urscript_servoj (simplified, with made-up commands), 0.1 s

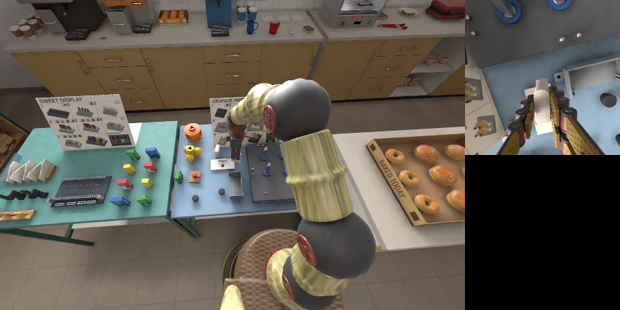R joints -21 17 33 91 1 39 -65, 555 209 136, 0 1 -100, -100 8 0, 21. Torso joints 256. Base. Camera 47 199 933, 53 3 -85, 6 -100 0
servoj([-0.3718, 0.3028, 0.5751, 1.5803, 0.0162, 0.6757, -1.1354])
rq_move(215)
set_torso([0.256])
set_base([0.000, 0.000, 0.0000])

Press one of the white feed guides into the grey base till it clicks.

servoj([-0.2883, 0.3430, 0.5592, 1.5311, 0.0131, 0.6955, -1.2739])
rq_move(231)
set_base([0.000, 0.000, -0.0001])
